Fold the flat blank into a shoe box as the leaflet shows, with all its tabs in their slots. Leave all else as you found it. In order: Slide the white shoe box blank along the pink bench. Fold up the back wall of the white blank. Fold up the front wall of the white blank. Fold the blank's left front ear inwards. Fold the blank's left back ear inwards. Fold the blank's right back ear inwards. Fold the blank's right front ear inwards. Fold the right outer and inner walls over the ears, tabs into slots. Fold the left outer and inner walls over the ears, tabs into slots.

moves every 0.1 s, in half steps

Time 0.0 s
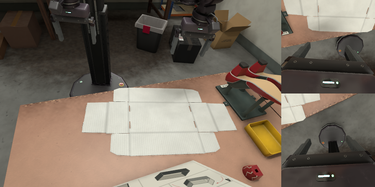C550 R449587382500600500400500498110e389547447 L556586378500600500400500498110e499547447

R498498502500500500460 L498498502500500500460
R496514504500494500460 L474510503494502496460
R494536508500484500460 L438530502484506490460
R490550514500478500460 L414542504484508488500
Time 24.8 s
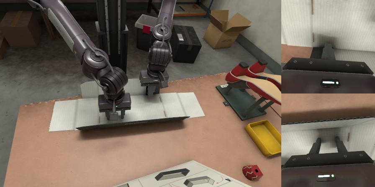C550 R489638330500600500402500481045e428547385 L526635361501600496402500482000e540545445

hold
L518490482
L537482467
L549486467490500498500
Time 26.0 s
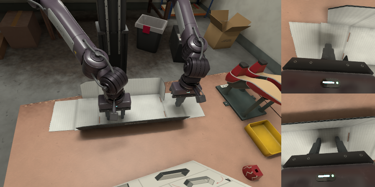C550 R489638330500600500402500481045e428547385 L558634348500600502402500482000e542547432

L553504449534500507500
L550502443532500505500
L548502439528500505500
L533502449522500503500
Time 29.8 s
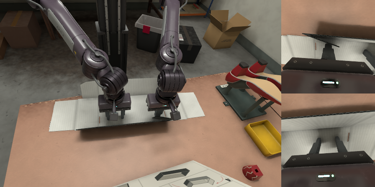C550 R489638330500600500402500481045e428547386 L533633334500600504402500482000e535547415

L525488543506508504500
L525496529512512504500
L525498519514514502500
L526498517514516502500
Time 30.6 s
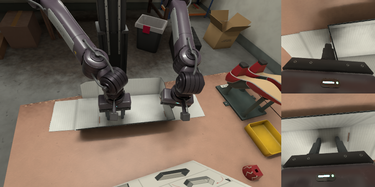C550 R489638330500600500402500481045e428547386 L545632343495597523400494504000e539547414

R496494504500498500460 L520492515494516502500
R492476504500498500460 L509480520476516497500
R474474501500498500460 L501470526468516495500
R452488503502500500471 L495464522468518495500
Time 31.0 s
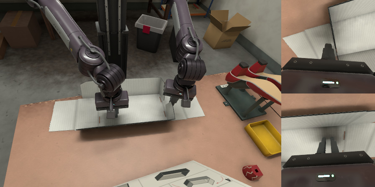C550 R486635330500600501402500480007e426548388 L547628346499600507401498517000e539548427

R442496498504500500500 L476460517478526497500
R440498496506500500500 L456460509492534500540
R430500490508500502500 L442480496498536500540
R418500486510502502500e490498508 L436506492500536500540
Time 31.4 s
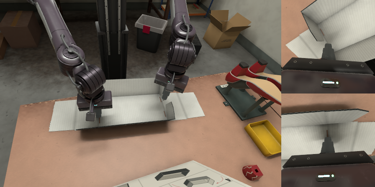C550 R471635329499600506402500481000e423547393 L537622347500600500409500542000e541547436

R418500484510502502500e496500502 L438524490500538500540
R427500480508500502500 L444534492500538500540
R441498478510500502500 L454544495500538502535
R451498473510502502500 L464552495500536502500
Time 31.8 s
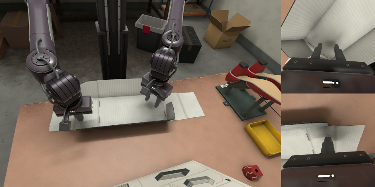C550 R456634324498599513402500482000e423547392 L526630345500600500425500566045e544547430

R463500467512502504500 L480548497500520500500
R475500459516500504500 L494540500500506500500
R486502442518500504500 L498530502
R496502428520500505500 L498520502
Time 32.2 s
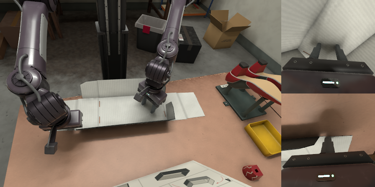C550 R451635313495596526402500482000e429547379 L524638345500600500429500571045e545547425

R516500432518500502500 L500514502
R537500449512500502500 L502518502
R556500488506500502500
R561500522
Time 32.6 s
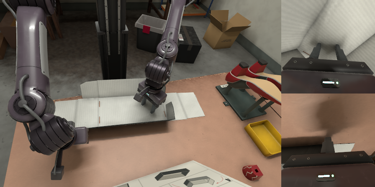C550 R460635305494594534402500482000e436541359 L524638345500600500429500571045e545547425

R535500551
R502498566
R492494564
R498490556
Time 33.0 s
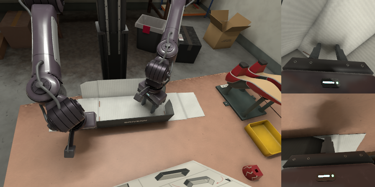C550 R462634318494594533402500482000e436545373 L524638345500600500429500571045e545547424

R513490552
R527492549500500500500
R539494541490500498500
R547494533480500497500
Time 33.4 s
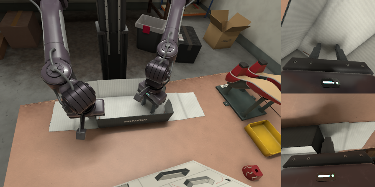C550 R468632328495596528402500482000e435547384 L524638345500600500429500571045e545547424

R549494521474500495500
R550494507472500493500
R550498495472500493500
R548502487476500495500
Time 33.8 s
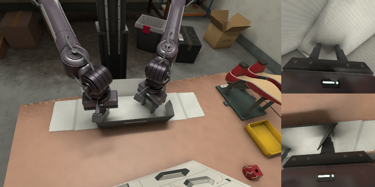C550 R479632329499600507402500482000e427548390 L524638345500600500429500571045e545547424

R541506481486500498500
R535508477
R527510477
R521510477
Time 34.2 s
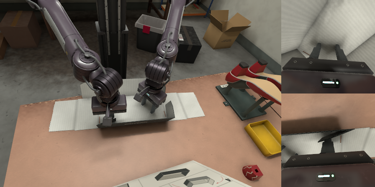C550 R486634325499600504402500482000e429547384 L524638345500600500429500571045e545547424

R510506484
hold
hold
R482492518
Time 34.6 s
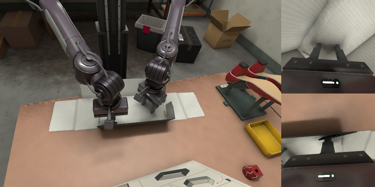C550 R487634324499600504402500482000e431547382 L524638345500600500429500571045e545547424

R463486535
R447490533510500502500
R441496520522500505500
R444502506528500505500
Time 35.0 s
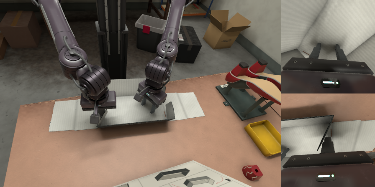C550 R475632330497599514402500482000e428548390 L524638345500600500429500571045e545547424

R448506499526500505500
R442508504504500500500
R434508516480500497500
R431506530468500495500e388482561
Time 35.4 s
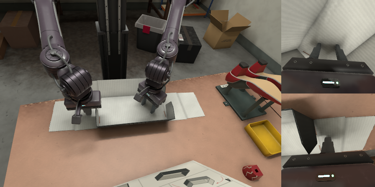C550 R461633332498599511402500482000e425547395 L524638345500600500429500571045e545547425

R437506538464500493500e370466558
R441508544464500493500
R447506551466500493500
R448506561468500493500
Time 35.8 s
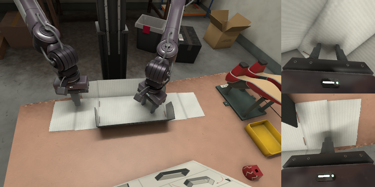C550 R448635343503599485402500482000e396537406 L524638345500600500429500571045e545547424

R452506571470500495500
R474504581472500495500
R502502582478500495500
R541502551486500500500
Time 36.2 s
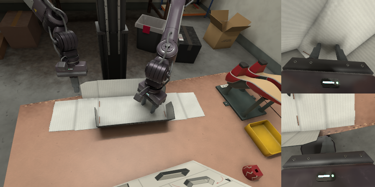C550 R445636360507594467402501482000e383526412 L524638345500600500429500571045e545547424

R570502508
R557500466
R528498439
R516494434
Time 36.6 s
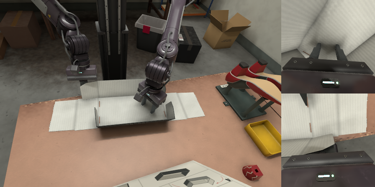C550 R455635352506594466402500482000e390532411 L524638345500600500429500571045e545547424

R520490445
R529490453
R541490461502500500500
R553492473512500500500
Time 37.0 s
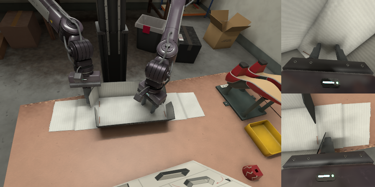C550 R462633343506594467402500482000e395536407 L524638345500600500429500571045e545547424

R558494486522500503500
R556494498526500505500
R550494509528500507500
R543498519528500507500
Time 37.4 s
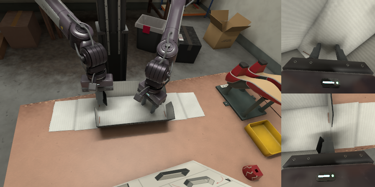C550 R474632343502599487402500482000e408542405 L524638345500600500429500571045e545547424

R541500527526500505500
R533506531516500502500
R525510533
R515512532
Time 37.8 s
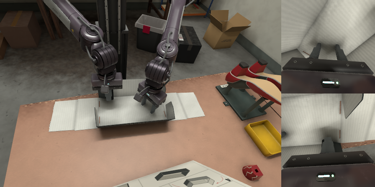C550 R481633350501600496402500482000e415545404 L524638345500600500429500571045e545547424

R509510528
R506506516
R502502504
hold
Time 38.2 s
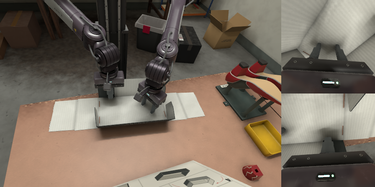C550 R482634353501600496402500482000e415544405 L524638345500600500429500571045e545547424

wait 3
R500500498
hold
hold
R491492474
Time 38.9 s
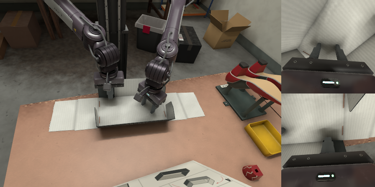C550 R482634353501600496402500482000e415544405 L524638345500600500429500571045e545547424

R479486451
R465488449490500498500
R455494459478500495500
R449502473472500495500
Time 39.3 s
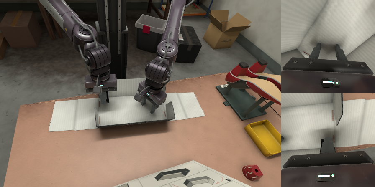C550 R476632344502600491402500482000e411543405 L524638345500600500429500571045e545547424

R447506481474500495500e432476498
R433504474490500498500
R419502462510500502500
R411502460520500505500
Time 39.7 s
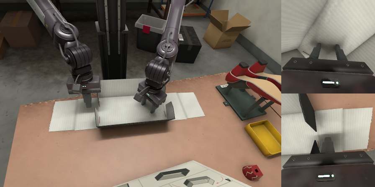C550 R459633337504598481402500482000e402540407 L524638345500600500429500571045e545547424

R413502464522500505500
R417504470520500505500
R423504474520500503500
R425506480514500502500
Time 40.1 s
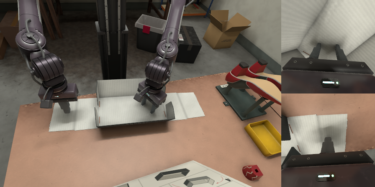C550 R440633330501600496402500482000e410543408 L524638345500600500429500571045e545547424

R428508482508500502500
R430512486
R438516488
R462522493
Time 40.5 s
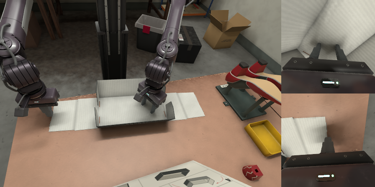C550 R427636328500600500402500482000e411543405 L524638345500600500429500571045e545547424

R490524498
R506516500
R510506500
R518506502
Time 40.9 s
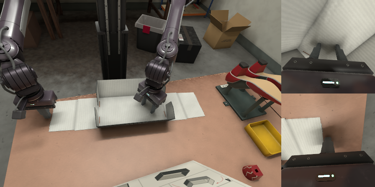C550 R424639327500600500402500482000e410543403 L524638345500600500429500571045e545547424

R524506505
R522506505
L500518502
hold
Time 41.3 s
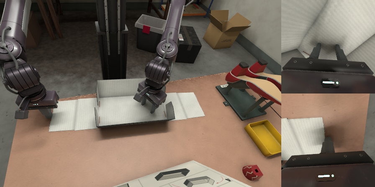C550 R425639327499600500402499482000e410543404 L524638345500600500429500571045e545547424

hold
R514498502
R514488502
R516476502
R520464505
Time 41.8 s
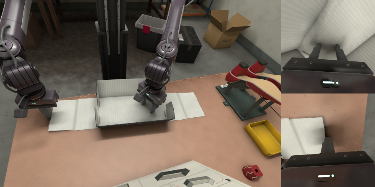C550 R426636327499600500402499482000e410543405 L524638345501600500429500571045e545547424

R526458505
R532456505
R542458507
R544462507
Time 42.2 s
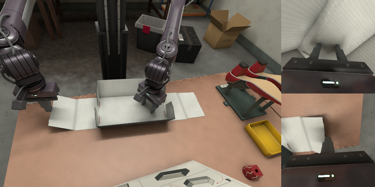C550 R429626328499600500402499482000e414543409 L524638345500600500429500571045e545547424

R516476502
R482494498
R460532493
R458566491
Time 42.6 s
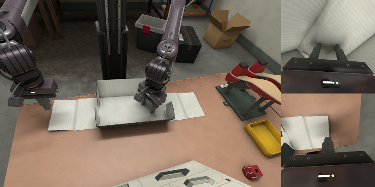C550 R429624328500600500402500482000e416544409 L524638345500600500429500571045e545547424

R472572493
R494558498
R512528500
R522496505
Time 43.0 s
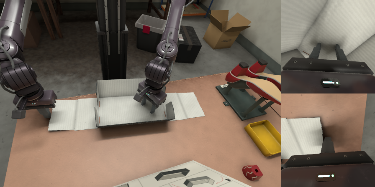C550 R425638327500600500402500482000e411543404 L524638345500600500429500571045e545547424

R526462505494502494500
R532442507490500486500
R544446509491500480500
R552460509493500476540e543500531
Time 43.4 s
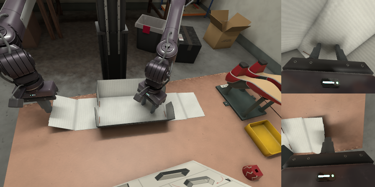C550 R430628328508599494402507483000e416543412 L524638345500600500429500571045e545547424

R558476512491502476540e535498527
R500502498500500502540e498500500 L502504498500500500500
R468506491504500512540e484502486
R486500496502500504540
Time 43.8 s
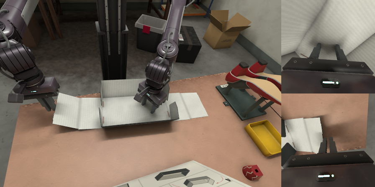C550 R432626328512599492402510483014e418543413 L524638345500600500429500571045e545547424

R500498504500500500540
R502498504500500500537
hold
hold
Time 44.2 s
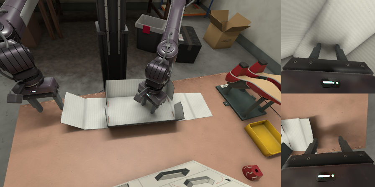C550 R432625328512599493402511483066e418543413 L524638345500600500429500571045e545547424

R502500500502500490476 L502506502
R506504502505498478500 L502510502
R514518502505498472500 L502516502
R522530503505500474500 L502520502
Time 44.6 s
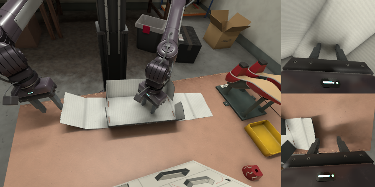C550 R433627328525597495405524482046e424545408 L524638345500600500429500571045e545547424

R526520503504500484500
R530502503502500492500
R532488505498500498500
R532478505496502504500
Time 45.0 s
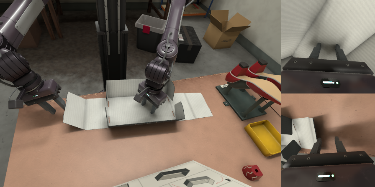C550 R439628329533594496407532483041e427546407 L524638345500600500429500571045e545547424

R530480507490502514500
R530482507485504520500
R538472509486504512500
R546462509486502504500
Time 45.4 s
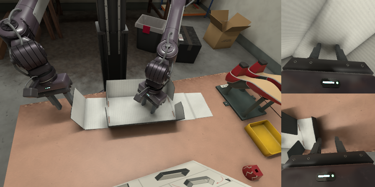C550 R446623331524596487404522483041e425542419 L524638345500600500429500571045e545547424

R554454507
R560450510498500498525
R568456510500500494500
R576466512502500488500
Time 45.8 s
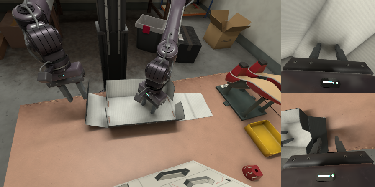C550 R459613333525595483404523483041e426539425 L524638345500600500429500571045e545547424

R580480512502500482500
R580496510505500480500e520502495
R580512512505500480500e508506488
R574522512502500482500
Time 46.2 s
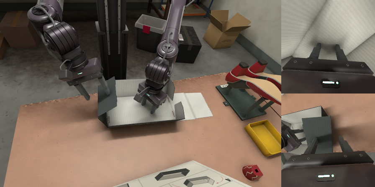C550 R476611336539591486408536484066e431539424 L524638345500600500429500571045e545547424

R546516507502500490500
R516506500
hold
hold
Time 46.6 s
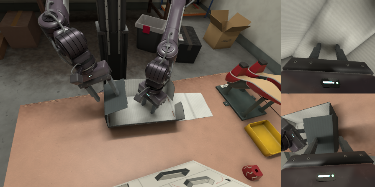C550 R482613337543589487410540484066e432540424 L524638345500600500429500571045e545547424

hold
hold
R498502498
R498504498500500500500
hold
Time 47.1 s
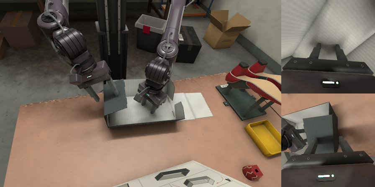C550 R482613337543589486410541484066e432540424 L524638345500600500429500571045e545547424

hold
hold
L502498502
L506472504500502500540
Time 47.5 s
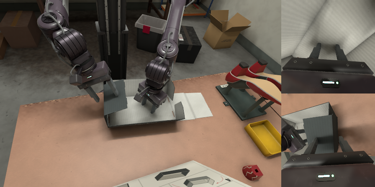C550 R482614337543589487410541484066e432540424 L524637345500600501430500571045e545547424

L522442505500516500540
L538426509500530500540
L548428511498534500540
L552434511498536500540
